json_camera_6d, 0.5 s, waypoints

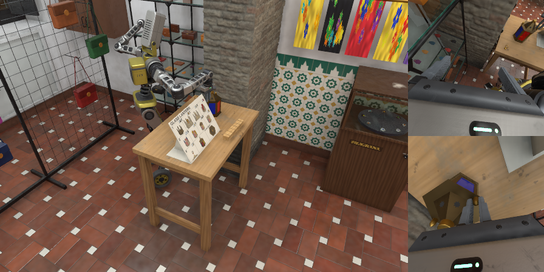R 29 -275 2181, 1 81 59, -71 42 -56, 14. L -382 -847 2536, 76 60 25, -26 64 -72, 110. Base. Camera 1223, -1 -81 -59
{"right": {"position": [0.029, -0.275, 2.181], "rotation": [0.704, 0.415, -0.576, -0.710, 0.422, -0.564], "gripper": 0.014}, "left": {"position": [-0.382, -0.847, 2.536], "rotation": [0.589, -0.487, -0.645, -0.264, 0.639, -0.723], "gripper": 0.110}, "base": [0.000, 0.000, 0.000]}

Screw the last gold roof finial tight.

{"right": {"position": [0.029, -0.275, 2.181], "rotation": [-0.274, 0.572, -0.773, -0.962, -0.158, 0.224], "gripper": 0.000}, "left": {"position": [-0.381, -0.848, 2.537], "rotation": [0.589, -0.486, -0.646, -0.264, 0.639, -0.722], "gripper": 0.110}, "base": [0.000, 0.000, 0.000]}
